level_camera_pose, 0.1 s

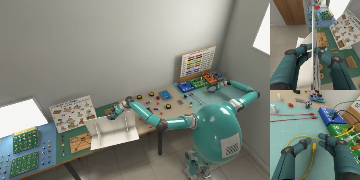R 755 1427 1551, -86 51 10, -9 -34 94, 18, tips 0 -18 145, 12 17 147, -12 17 147. L -303 1089 931, -78 62 -11, -16 -2 99, 0, tips 0 5 145, 12 -11 145, -12 -6 145. Base. Camera 2305, -6 66 75, 100 8 0
R689857638414551510491466594018t500500500i500500500m500500500 L424772483422562489484498599000t500500500i500500500m500500500 B500500500

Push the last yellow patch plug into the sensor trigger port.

R689861639415551510491466594019t500499501m500500499 L424772483422562488484498599000t500474483i500521489m500527483
